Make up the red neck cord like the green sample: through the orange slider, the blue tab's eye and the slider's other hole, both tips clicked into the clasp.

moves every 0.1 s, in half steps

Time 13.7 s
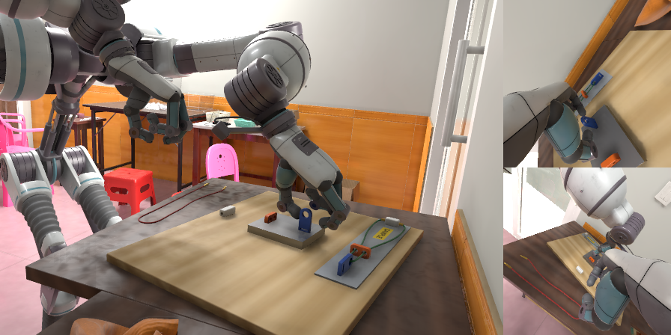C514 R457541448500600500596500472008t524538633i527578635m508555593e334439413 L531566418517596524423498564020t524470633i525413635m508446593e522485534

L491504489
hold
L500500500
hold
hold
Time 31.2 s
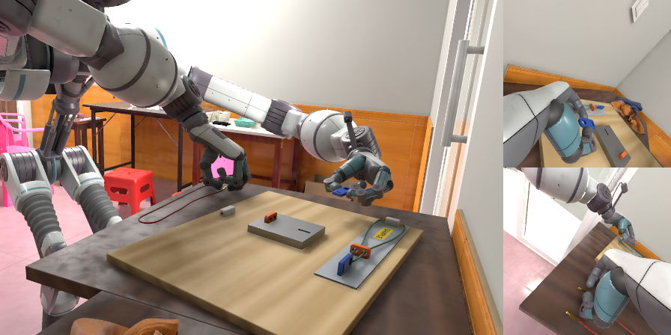C514 R489577493500600500594500466002t524542633i527575635m508555593e404478412 L549560440428537441436500577008t525463633i527426635m509444578e531542599

Rt500503500i501495500
Rt500503500
Rt500503500i500495501
Rt500504500i500496501
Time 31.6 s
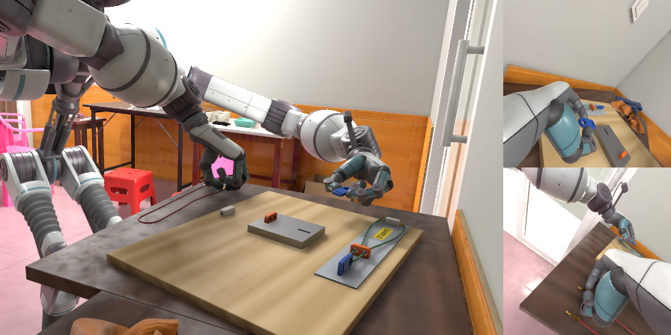C514 R489577493500600500594500466000t524546633i528569635m508555593e404478412 L549560440428537441436500577008t526463633i527426635m509444578e531542599

R500502500t500504500i500496501
R500500500t500504499
R500494500t500500499i500499499
R498484500t501502498i501497498m500499498
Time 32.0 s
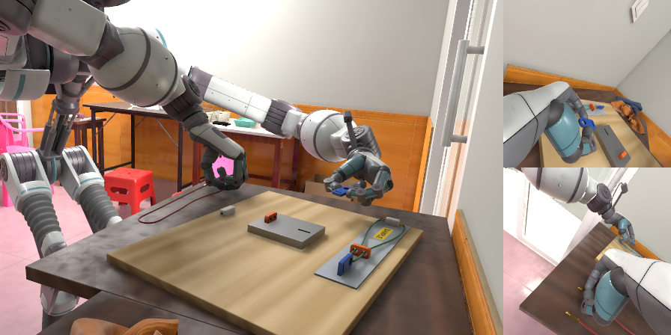C514 R489576493500600500594500466000t524548634i528566636m508555593e404478412 L549560440428537441436500577008t526463633i527426635m509444578e531542599

R500476500t501504497i501495497m500499496
R500476500
R500486500t501505497m500500496
R500494500m500500496
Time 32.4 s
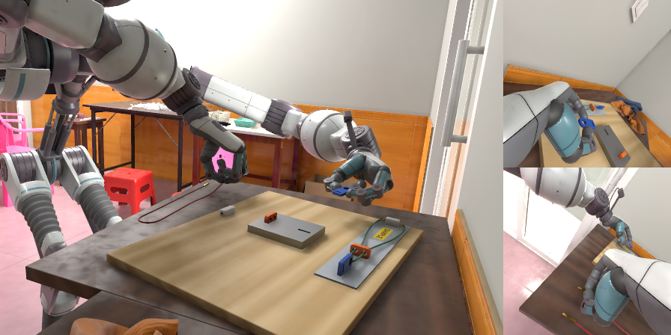C514 R489572493500600500594500466000t524548633i528566635m509554589e403475412 L549560440428537441436500577008t526463633i527426635m509444578e531542599

Rt500505498m500500496
Rm500500496
hold
R500494496500508500500i501495497m500500496e506490506
